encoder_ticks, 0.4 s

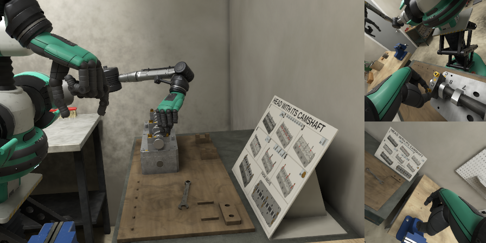R joints 117 88 -53 120 -81 106 -147, 348 -347 1215, 0 0 -100, 100 1 0, 30, tips 15 16 125, 15 78 126, 6 44 74, -10 40 66, -22 39 59. L joints 106 46 -91 78 134 -95 -88, 492 176 1008, -3 -4 -100, 55 83 -5, 2, tips 16 -35 124, 16 -58 125, 7 -45 63, -10 -42 56, -22 -42 51. Torso joints 221. Base. Camera 492 -945 1341, 5 97 -26, 100 -6 -5
3381,3045,1450,3418,1129,3259,380,30,15,16,125,15,78,126,6,44,74,-10,40,66,-22,39,59,3258,2575,1009,2940,3576,969,1049,2,16,-35,124,16,-58,125,7,-45,63,-10,-42,56,-22,-42,51,221,0,0,2048

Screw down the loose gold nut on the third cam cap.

3378,3048,1447,3419,1128,3256,378,30,15,16,125,15,78,126,6,44,74,-10,40,66,-21,39,60,3316,2789,966,3238,3405,1347,1629,5,17,-34,124,15,-61,126,7,-46,63,-10,-41,56,-22,-42,50,222,0,0,2048
